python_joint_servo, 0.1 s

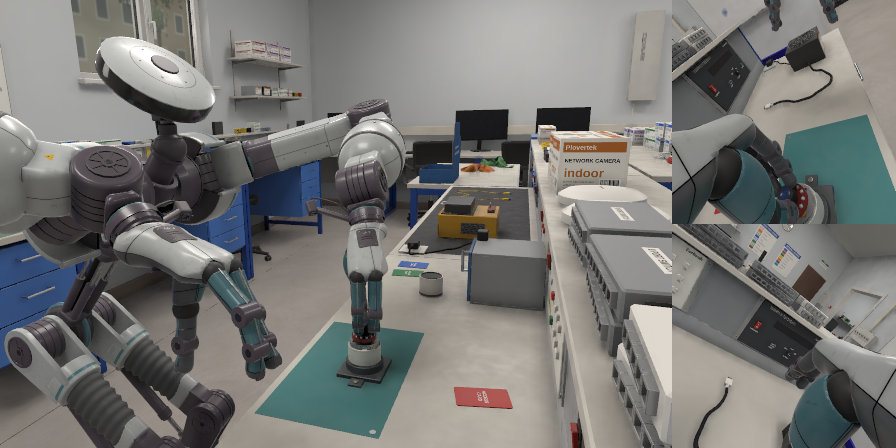R joints 64 115 -28 139 49 -54 78, 585 -483 194, 28 -16 -95, 91 -28 31, 119, tips 21 -14 152, 30 130 154, 6 130 154. L joints 144 28 -107 113 85 -42 26, 648 -131 96, 1 1 -100, -43 90 0, 14, tips 21 -39 153, 34 -73 155, 9 -73 155. Torso joints 286. Base. Camera 877 -919 458, -32 92 -22, 94 33 -2
right.servo_j([1.118, 1.999, -0.490, 2.418, 0.857, -0.938, 1.356])
right.gripper.move(0.119)
right.move_thumb(0.021, -0.014, 0.152)
right.move_index(0.030, 0.130, 0.154)
right.move_middle(0.006, 0.130, 0.154)
left.servo_j([2.507, 0.481, -1.868, 1.976, 1.480, -0.730, 0.454])
left.gripper.move(0.014)
left.move_thumb(0.021, -0.039, 0.153)
left.move_index(0.034, -0.073, 0.155)
left.move_middle(0.009, -0.073, 0.155)
torso.move(0.286)
base.move(0.000, 0.000, 0.000)

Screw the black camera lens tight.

right.servo_j([1.114, 1.997, -0.485, 2.417, 0.858, -0.941, 1.354])
right.move_middle(0.006, 0.130, 0.155)
left.servo_j([2.399, 0.500, -1.765, 1.898, 1.719, -0.771, -0.015])
left.gripper.move(0.000)
left.move_thumb(0.022, -0.045, 0.152)
left.move_index(0.033, -0.070, 0.154)
left.move_middle(0.008, -0.072, 0.154)
